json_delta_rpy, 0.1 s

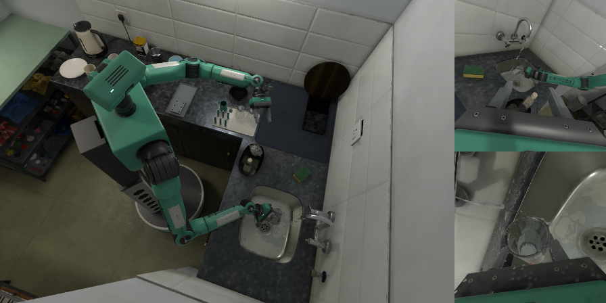R 513 -618 844, 66 -59 -47, -67 -16 -73, 59. L 647 -176 1173, -32 -88 -34, -93 22 30, 68. Base. Camera 104 -646 2223, 24 35 -91, 86 -50 4

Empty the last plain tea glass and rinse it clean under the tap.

{"right": {"position": {"x": 1.0, "y": 0.0, "z": 5.4}, "rotation": {"roll": 3.5, "pitch": -4.9, "yaw": -2.7}, "grip": 0.44}}
